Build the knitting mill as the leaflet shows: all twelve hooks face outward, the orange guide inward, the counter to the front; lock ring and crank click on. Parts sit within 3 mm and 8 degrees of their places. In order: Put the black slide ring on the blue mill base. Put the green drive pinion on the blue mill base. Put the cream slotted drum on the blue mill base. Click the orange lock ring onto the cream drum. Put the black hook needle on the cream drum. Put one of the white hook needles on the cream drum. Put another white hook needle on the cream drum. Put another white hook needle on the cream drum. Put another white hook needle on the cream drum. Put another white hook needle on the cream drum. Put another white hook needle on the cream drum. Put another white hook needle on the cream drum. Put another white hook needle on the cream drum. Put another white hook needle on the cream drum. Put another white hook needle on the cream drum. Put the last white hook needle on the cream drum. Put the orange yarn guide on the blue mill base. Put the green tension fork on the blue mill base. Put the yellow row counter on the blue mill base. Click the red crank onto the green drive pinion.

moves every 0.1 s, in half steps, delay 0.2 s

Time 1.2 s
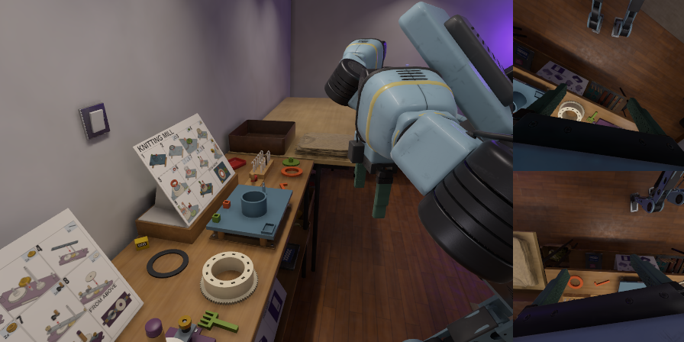C524 R600576531499600500497500400110e561536465 L552583387499600500498500400110e551541311

hold
B503498498
B510493492
B520486484
B530479476
B539473470
B545468465
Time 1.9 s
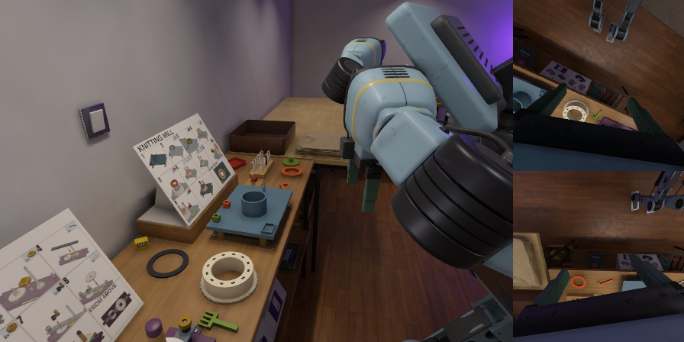C524 R600576536499600500494500400110e559536470 L548582394499600501495501400110e546541316

B548465461
B550464459
B550465460
B547466462
B543469465
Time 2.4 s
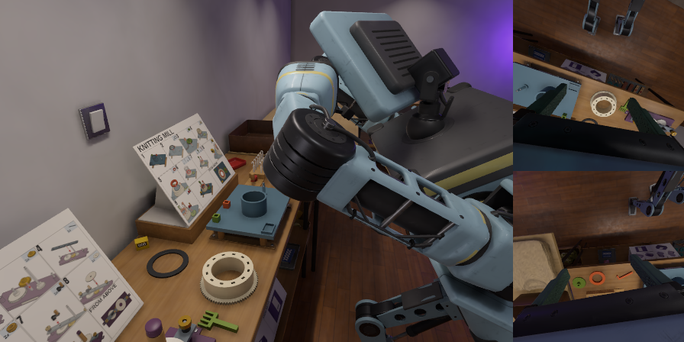C524 R598576560499600500480500402110e549536499 L526583427500600501481500402110e515541349

B537474470
B528480477
B519487485
B509494492
hold
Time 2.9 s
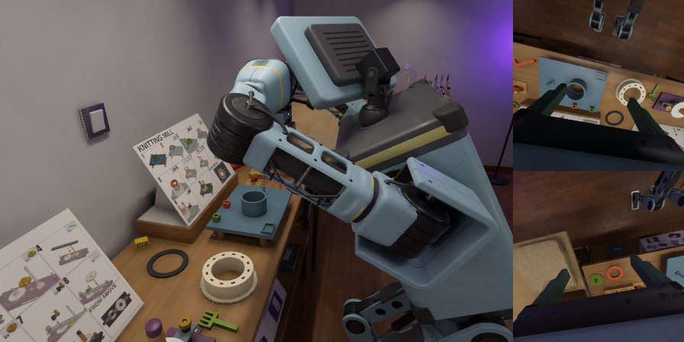C524 R598577580499600500469500405110e544536527 L513583456500600500470500405110e492541381

hold
hold
hold
hold
hold
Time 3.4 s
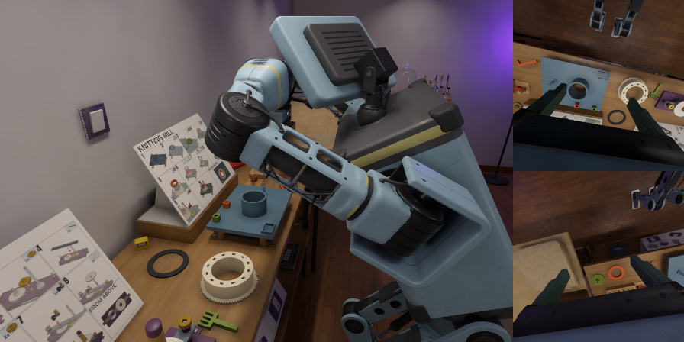C524 R600576580499600500468500405110e543536529 L513582457500600501470500405110e490541385

hold
L481502493500484500460
L457510485500466500460
L436530479500450500460
L423550476500438500460
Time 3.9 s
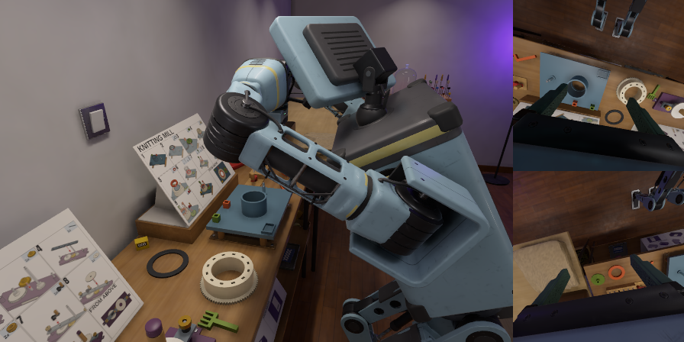C524 R599576581499600500468500405110e543536529 L510583456499600501478500403100e489541384

L415564473500432500460
L412568471500430500472e484526457
L412568471500428500500e487526461
L412568471500428500500e486530465
L412570471500430500500e487530471
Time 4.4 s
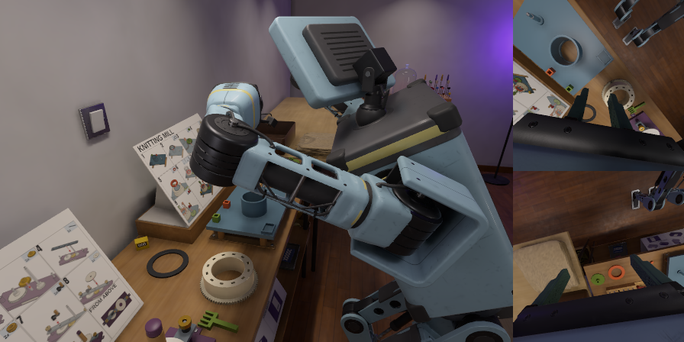C524 R599576581499600500468500405110e543536530 L488598449500600500536500407036e485547373

L412570471500430500500
L412570471500430500500
L412568471499430502500
L412568471499428502500
L414568472502428501500
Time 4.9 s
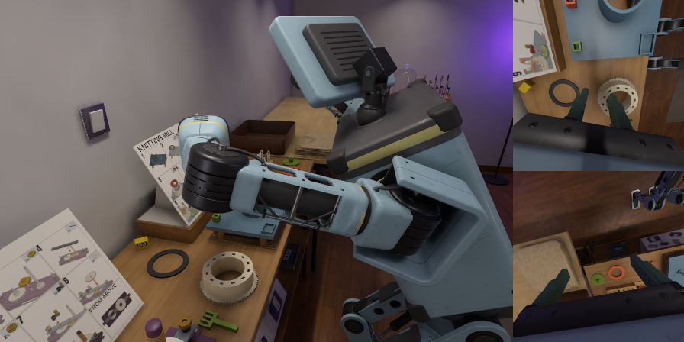C524 R599576581499600500468500405110e543536530 L464617441501600500586499450036e481556366

L414568472502430501500
L412568471499430502500
L411570473500430500500
L413568474500430500500
L417566474499434502500
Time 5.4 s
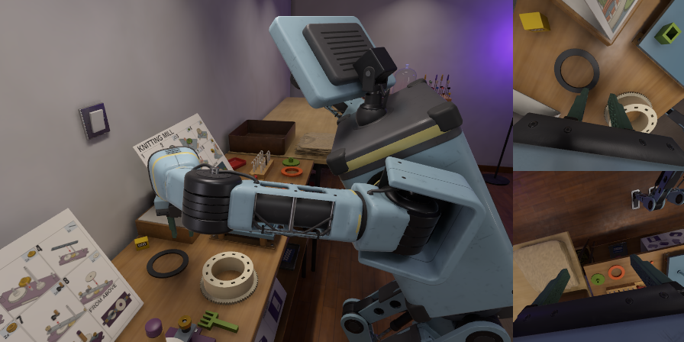C524 R599576581499600500468500405110e543536530 L440636433500600500599500515036e479567367

L425560477499440502500
L438548483500450500500
L452536489502462501500
L474518496501480503500
hold
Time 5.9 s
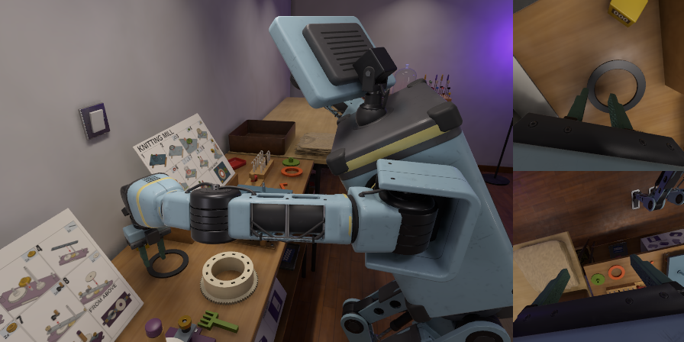C524 R599576581499600500468500405110e543536529 L420652426501600500576499565036e478581377

L499498502
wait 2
R502500501
R506500499499502497500
R511500497500506496500
R518500497500510496500e497516512
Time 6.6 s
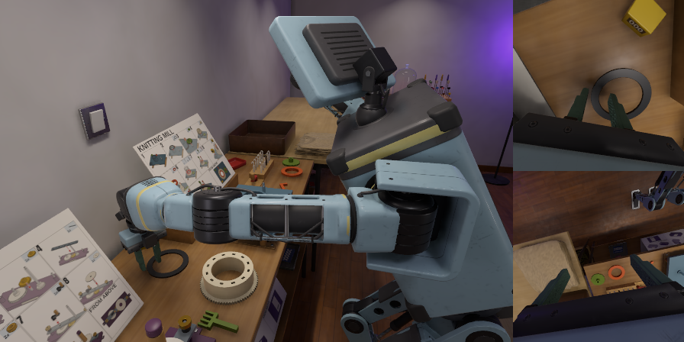C524 R599576581499600500468500405110e543536530 L418653426500600500572500569036e479583380

R524498496500512493500e498522518
R529498495499514490500e497526520
R535496493501516487500e496530521
R539494491501520484500e499532525
R542490489502522482500e499538528
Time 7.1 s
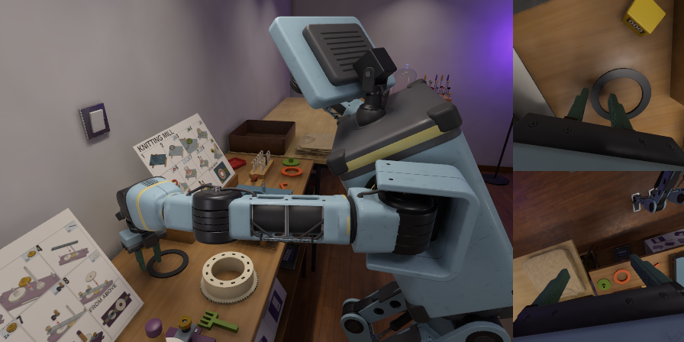C524 R605576580506600500460502408110e543541533 L418653426500600500572500569036e478583380

R544486485503524480500e502544532
R547482482504526479500e503548533
R548476480504528474500e507552535
R547468477506530471500e508558536
R542462474507530469500e516558538
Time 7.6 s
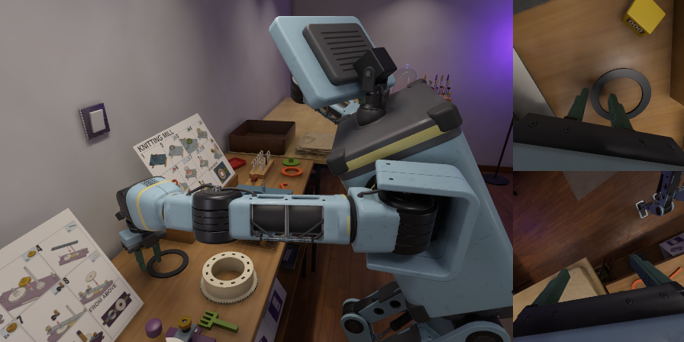C524 R616573576522597499443512419110e543551541 L418653426500600500572500569036e479583380

R540456470510532469500e517562537
R533450469512532465500e523566538 Le501494503
R524444465514532462500e528572539
R515440465515532457500e533568535
R504436463517530454500e538568533
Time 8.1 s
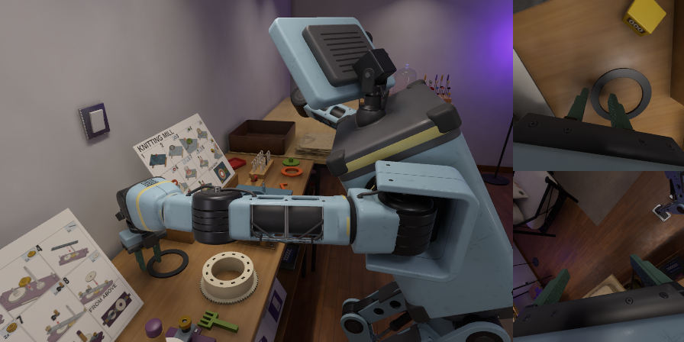C524 R627562569549587496429538440110e547567551 L418653426500600500572500569036e478583380

R491432461521528452500e544568532
R477434462522526450500e552566530
R464432463524524447500e557560529
R451438465526522443500e566556527
R436446467527520441500e568552523
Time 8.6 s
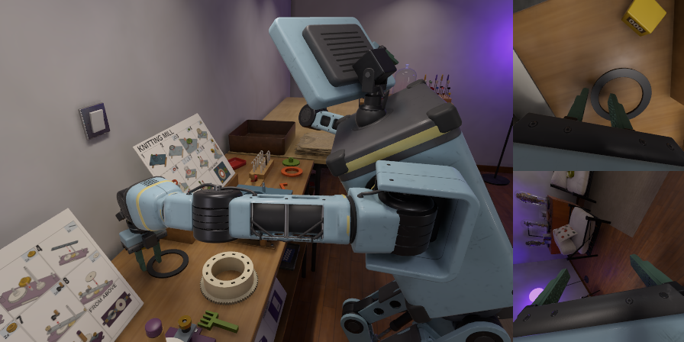C524 R626544559580559492442575469110e559585560 L418653426500600500572500569036e479583380

R425454470525516440500e570542520
R413464474525512438500e576538519
R400474475522512434500e581528517
R389488473520518430500e588514517
R390506465526530431500e595498517
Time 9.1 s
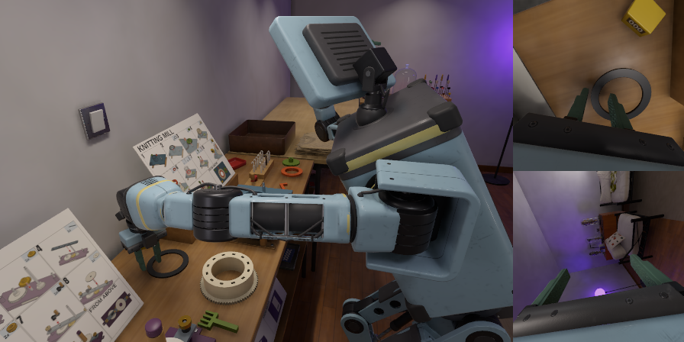C524 R607531550599510486489599497110e577598565 L418653426500600500572500569036e479583380

R407524449543542439500e599478515
R428540434563546448500
R441552425578544450500
R445562426585540447500e581440503
R446570431589536445500e567436499
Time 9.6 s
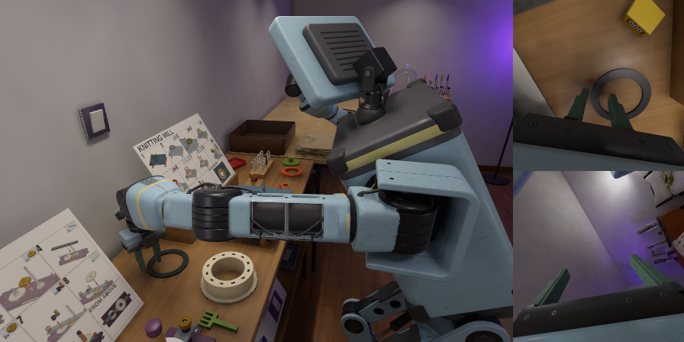C524 R581534539580464452550583522110e602596569 L418653426500600500572500569036e479582380

R443574436589536440500e554430496
R441576444586540438500e545428493
R438580452582544440500e538426488
R438584464579546445500e532428487
R438588478577548449500e524424484
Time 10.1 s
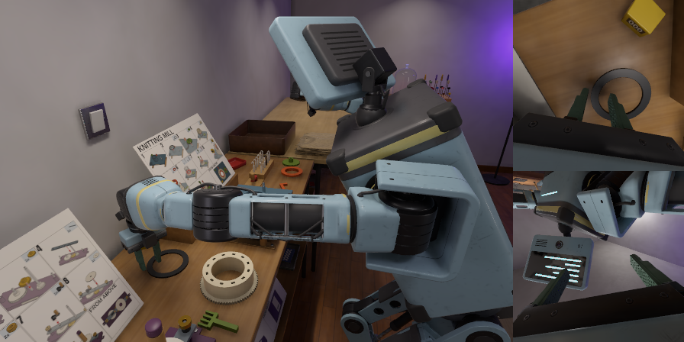C524 R566553521540489409591513539110e619579569 L418653426500600500572500569036e479583380

R441586496571550455500e519424481
R445584513567550461500e515428479
R453580527562548468500e511436479
R458572537559548473500e509440478
R464562543556544478500e506440475
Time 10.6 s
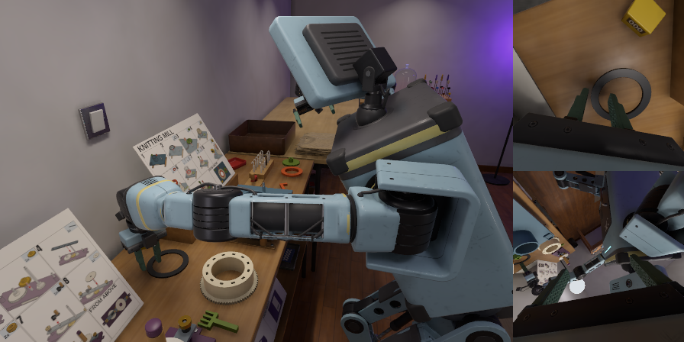C524 R551577517505542410589457485110e624560564 L418653426500600500572500569036e479583380

R469554549552540485500e504442474
R473544551547536489500e500448477
R477534552543532491500e498454477
R480528551538528495500e495458478
R480520547536526499500e495460478
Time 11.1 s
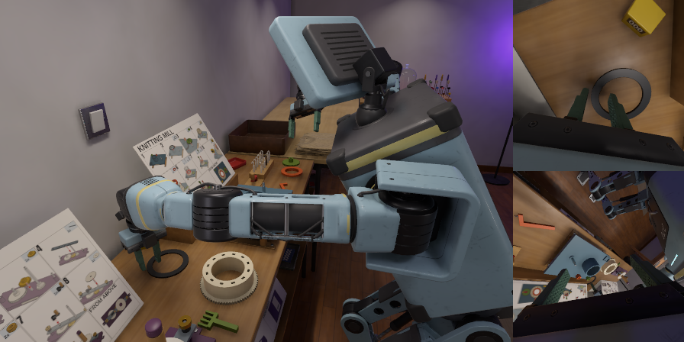C524 R542593529488581443563462432110e625545558 L418653426500600500572500569036e479583380

R482514543532522501500e494464480
R486510538528518501500e493470481
R487506532523514500500e493476484
R489502526520510503500
R491500522515508502500
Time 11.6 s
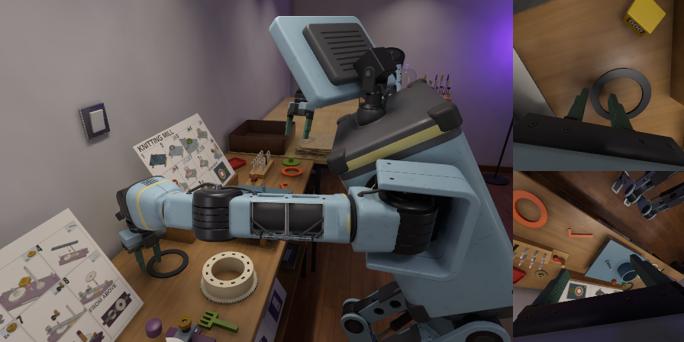C524 R537598542481595475545486412110e624535553 L418653426500600500572500569036e479583380

R494500517512506503500
R495500511509504501500
R497500505504502500500
R498500503502502501500
hold
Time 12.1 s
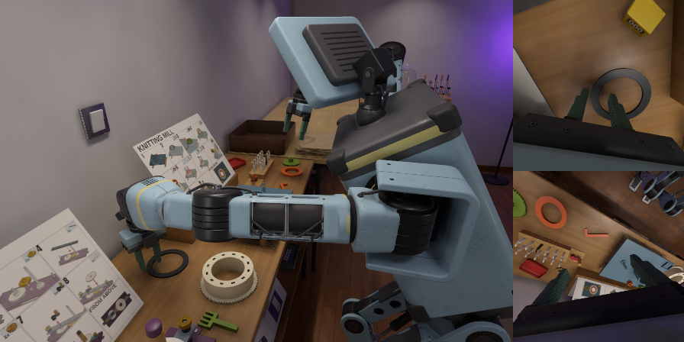C524 R535599547478597490538499408110e622530549 L418653426500600500572500569036e478583380

hold
hold
R497494493504482500500
R496490488510464504500
R492496483513448506500e499524521
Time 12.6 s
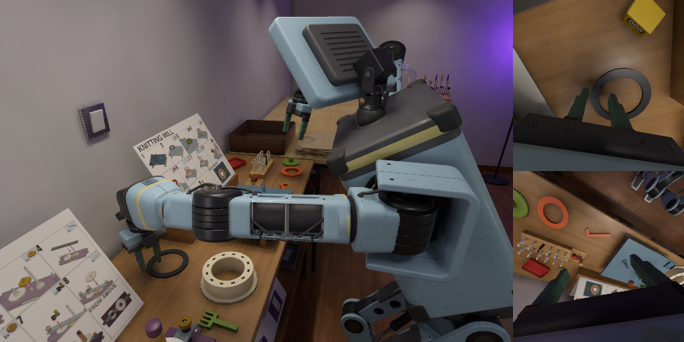C524 R535599548478597491539500408110e622530549 L418653426500600500572500569036e479583380

R490502478515438507500
R490508475516430508500
R490510475517428506500
R488510474517428506500
R488512474516426508500
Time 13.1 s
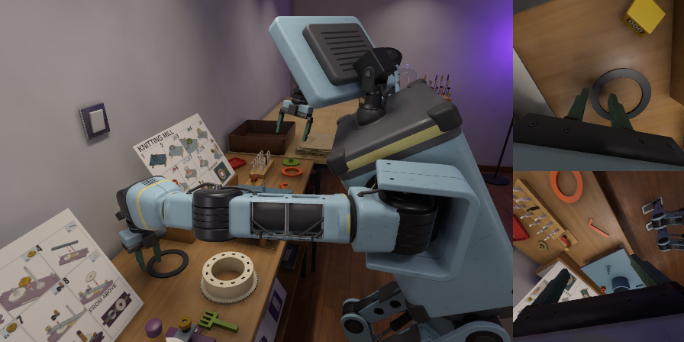C524 R532599542477597491581514443110e621535554 L418653426500600500572500569036e479583380

R490514475518426509500
R490514475519426507500
R489514472517426506500
R488514474516426508500
R490514475516426508500
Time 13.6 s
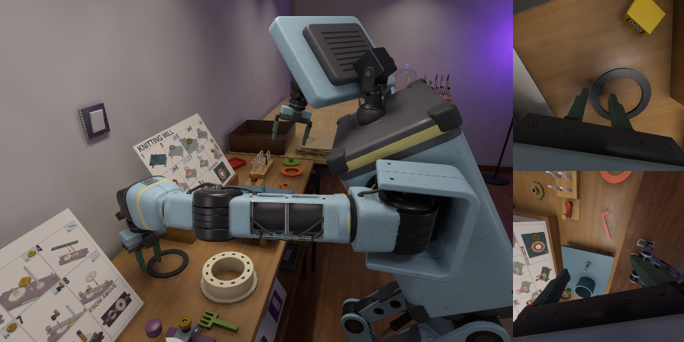C524 R529602535478597491597523511110e616540558 L418653426500600500572500569036e479583380

R490514475518428509500
R490514475518428509500
R488514474516426508500
R488514474516426508500
R490514475518426509500
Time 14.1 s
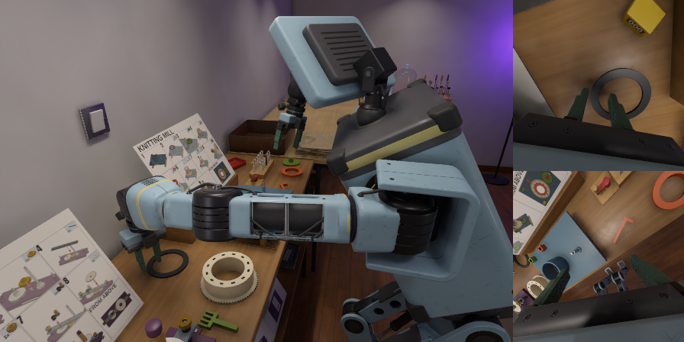C524 R526606528478597491564522573110e610542561 L418653426500600500572500569036e479583380

R490514475518428509500
R490514475517428506500
R490514475517426506500
R488514474518426509500
R488516474518426509500e473504502
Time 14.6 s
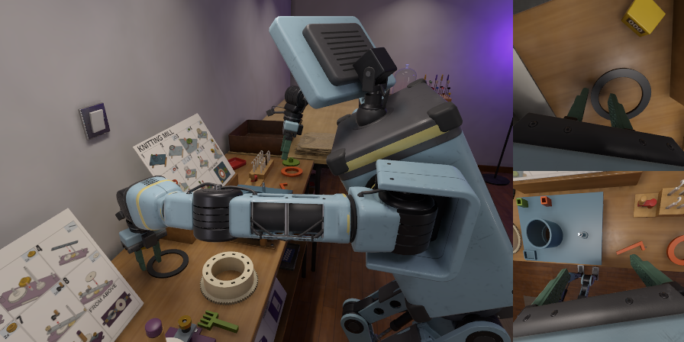C524 R523610522478597491500509600110e603541561 L418653426500600500572500569036e479583380

R490514475516426508500
R490514475516426508500
R490514475518426509500
R490514475518428509500
R490514475516428508500
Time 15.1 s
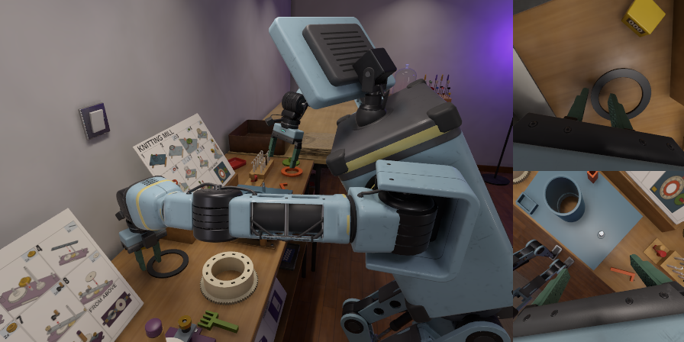C524 R520614515478597491435492576110e595541561 L418653426500600500572500569036e478583380

R488514474517426506500
R490514475517426506500
R490514475516426508500
R490514475516426508500
R488514474518426509500
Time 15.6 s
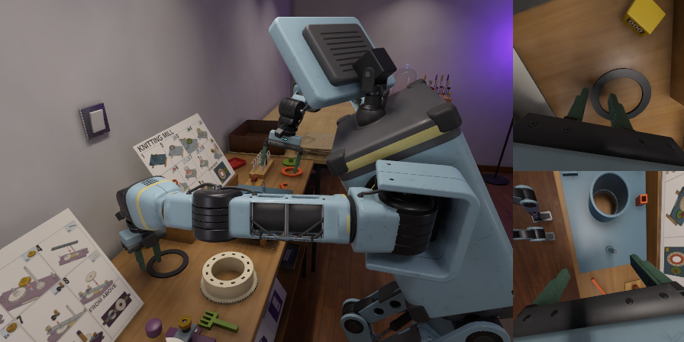C524 R517618508478597491403480515110e587540559 L418653426500600500572500569036e478583380

R488514474518428509500e467506496
R491514473516428508500
R490514475516426508500
R490514475518426509500
R490514475518426509500
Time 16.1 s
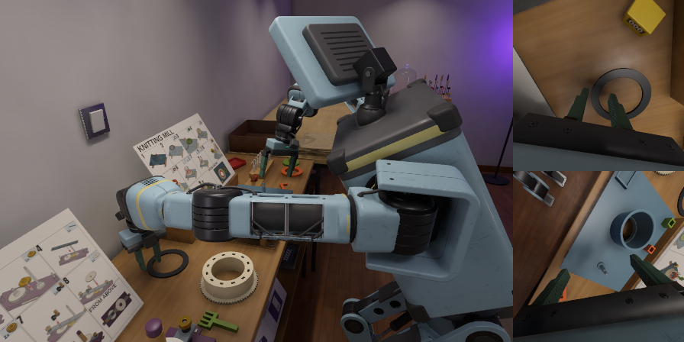C524 R514622501478597491419477446110e578541557 L418653426500600500572500569036e479583380

R490514475516426508500
R488514474516426508500
R488514474518426509500
R490516475518428509500e466518493
R490514478516432508500e468532499
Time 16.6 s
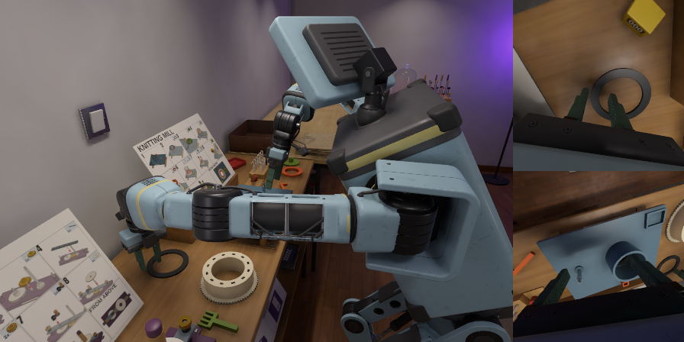C524 R511626494477597491475485404110e569541554 L418653426500600500572500569036e479583380

R491512480515436507500e472524496
R493510481513448506500e476512492
R495508485510462504500e482514496
R495504492505478503500e492512502
hold
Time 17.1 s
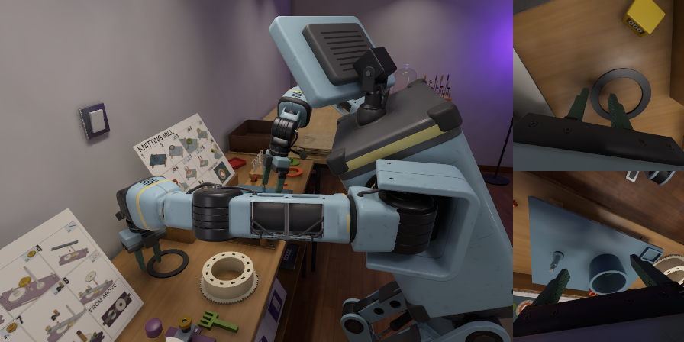C524 R508629488478597491532499405110e561545552 L418653426500600500572500569036e479583380

hold
hold
L500512493
L500526488500502500500
L501530491
L499524497
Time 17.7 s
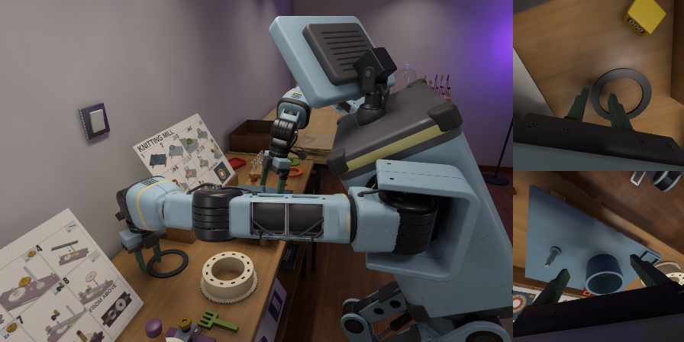C524 R508629487477597491538500408110e560547552 L418654425500600500572500569036e479583380

L500514500
hold
hold
R500500500 L501502503500500500495
hold
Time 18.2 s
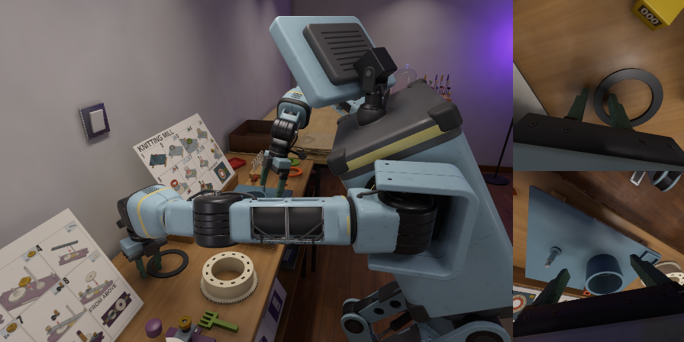C524 R508629487477597491538500407110e560547552 L418659424500600500573500568036e479586380

L501502503501500498495
R500500500
L502502501500500500495
hold
L502502501500500500495
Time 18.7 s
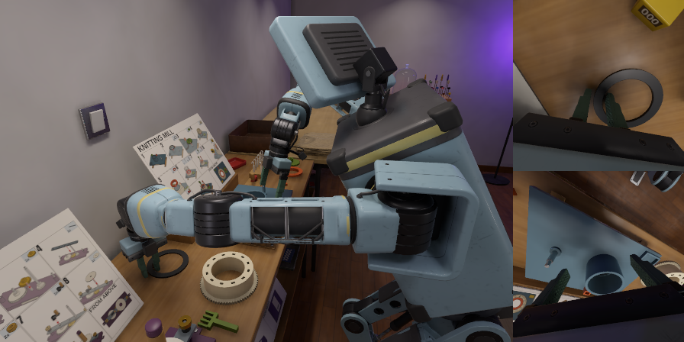C524 R508629487477597491538500407110e560547552 L418659424500600500573500569027e479586380

hold
L500502500501500498495
hold
L500498500500500500495
L500476500
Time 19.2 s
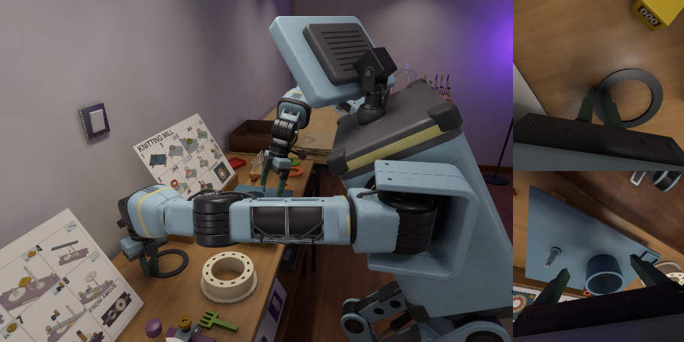C524 R508629487477597491538500407110e560547552 L418659424500600500573501569017e479586380

L502446501
L507420504
L513408510501502498500
L522408518501504498500
L532412525500506500500
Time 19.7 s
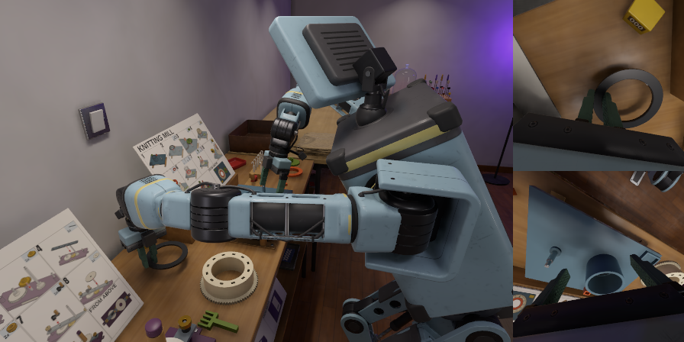C524 R508629487477597491538500407110e560547552 L419649425499600500573501569016e478580377

L544420532498506499500
L553430540498506499500
L561446550500508500500
L568458554500510500500
L573472557501510498500e508470514
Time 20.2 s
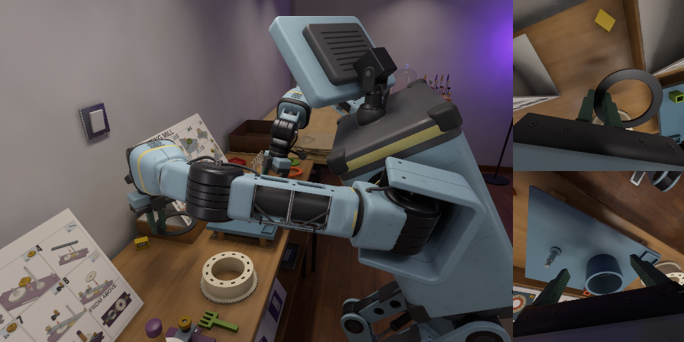C524 R508629487477597491538500407110e560547552 L428626432499600500576501565016e479566375

L575482561501510498500e508476521
L577494562501510498505e509482524
L577500562500510500500
L575502561500510500500
L575502561500512500500
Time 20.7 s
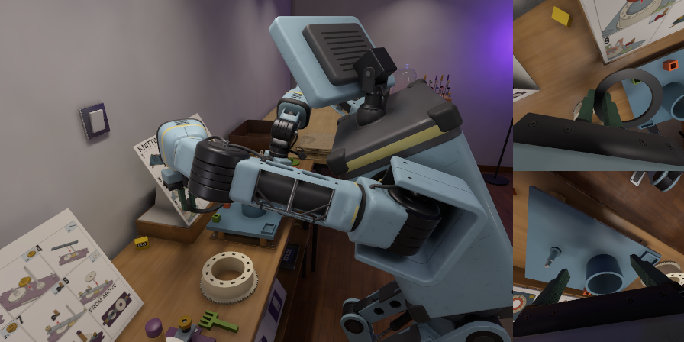C524 R508630487477597491538500407110e560547552 L448619448499600500582500558016e481559379

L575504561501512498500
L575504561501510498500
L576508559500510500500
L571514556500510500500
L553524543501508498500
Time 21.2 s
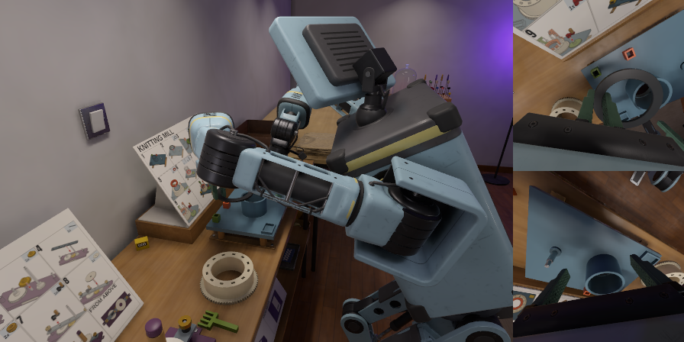C524 R508629487477597491538500407110e560547552 L469620465500600500587500549016e484557390

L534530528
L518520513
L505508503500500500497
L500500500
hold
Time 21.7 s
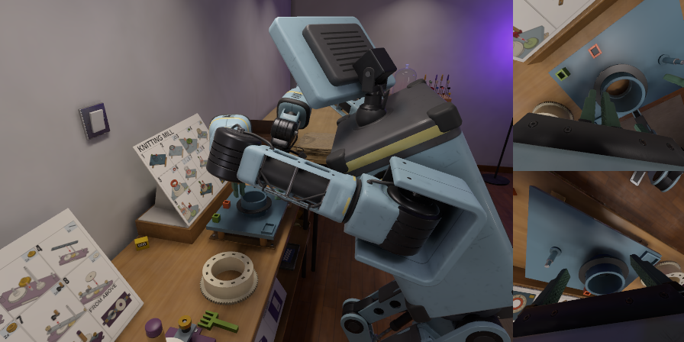C524 R508629487477597491538500407110e560547552 L481626475500600500590500544011e487559399

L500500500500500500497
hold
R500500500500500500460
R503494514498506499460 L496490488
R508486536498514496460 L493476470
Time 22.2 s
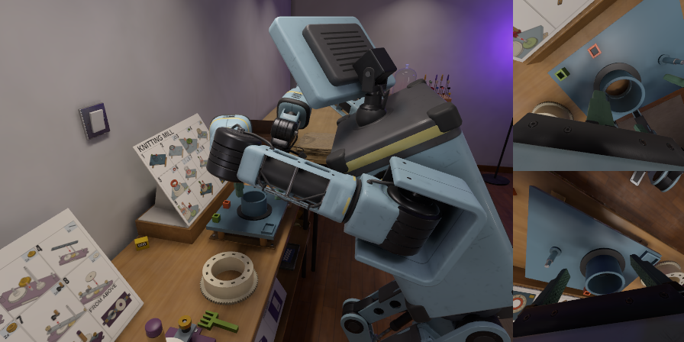C524 R508629487477597491538500407110e560547552 L481626475500600500590500544000e487559399

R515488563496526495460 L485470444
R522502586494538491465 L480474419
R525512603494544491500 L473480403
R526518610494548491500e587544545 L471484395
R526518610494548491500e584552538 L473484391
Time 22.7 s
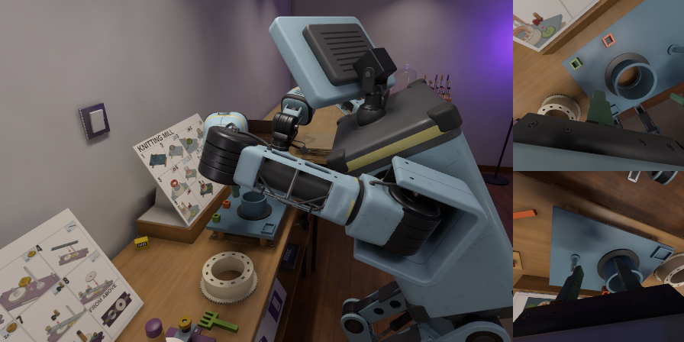C524 R511628500479597492520496402050e571549559 L478620464500600501590500544000e484556387

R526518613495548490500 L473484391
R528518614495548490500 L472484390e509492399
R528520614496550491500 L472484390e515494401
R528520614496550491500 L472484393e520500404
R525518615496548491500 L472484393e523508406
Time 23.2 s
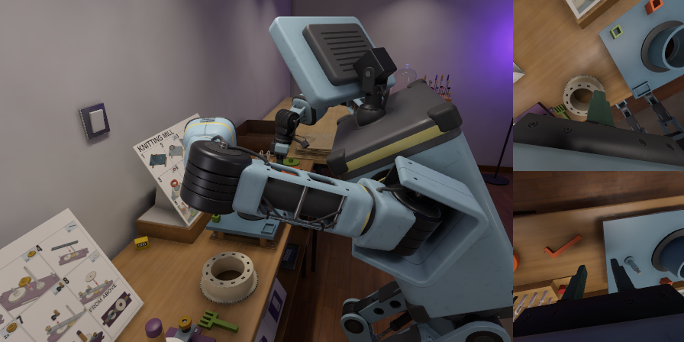C524 R519632530484599493475489404044e594562568 L471616435500600501590500544000e483553358

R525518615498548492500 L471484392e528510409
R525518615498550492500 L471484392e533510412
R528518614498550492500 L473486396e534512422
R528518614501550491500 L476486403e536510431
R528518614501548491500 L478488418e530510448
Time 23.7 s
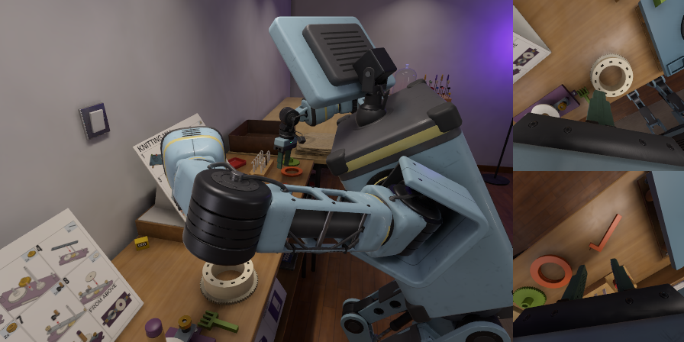C524 R527638560489599495435489425044e609572570 L463612405500600501590500544000e490555333

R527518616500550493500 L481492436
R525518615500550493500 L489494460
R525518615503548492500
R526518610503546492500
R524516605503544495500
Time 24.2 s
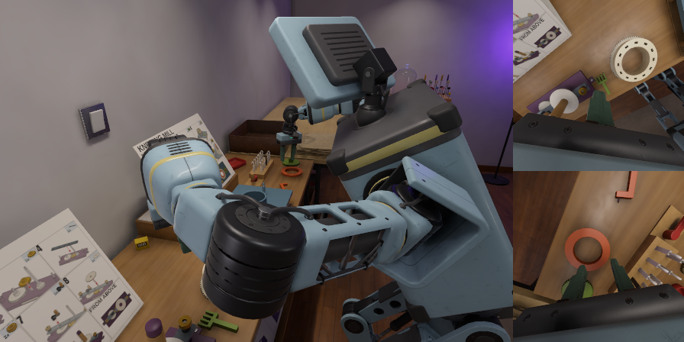C524 R535643590495600497407494463044e610575570 L458609385500600501590500544000e497558319

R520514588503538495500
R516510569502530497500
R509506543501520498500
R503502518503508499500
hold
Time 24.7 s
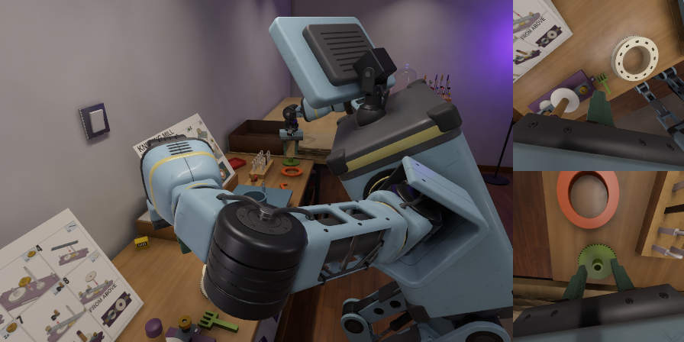C524 R541647615500600499400500499044e601572570 L458609385500600500590500544000e497558319

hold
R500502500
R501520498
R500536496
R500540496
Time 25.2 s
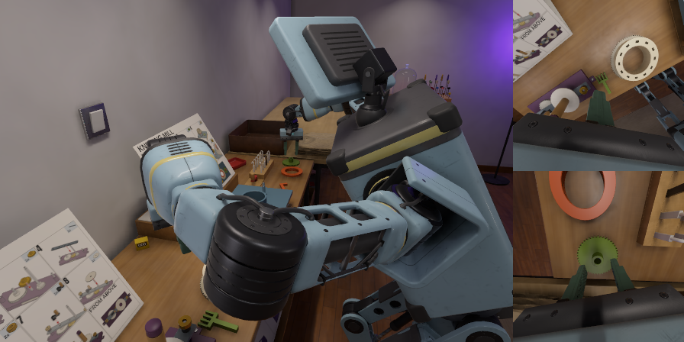C524 R541647617500600500400500503044e599571570 L458609385500600500590500544000e497558319

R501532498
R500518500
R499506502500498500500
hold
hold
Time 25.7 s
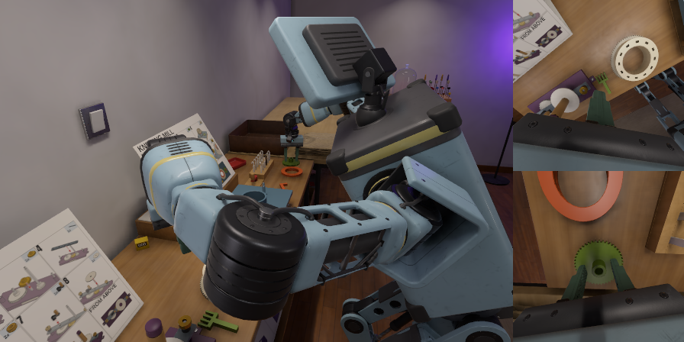C524 R542655617500600500400500503044e597573570 L458609385500600500590500544000e497558319

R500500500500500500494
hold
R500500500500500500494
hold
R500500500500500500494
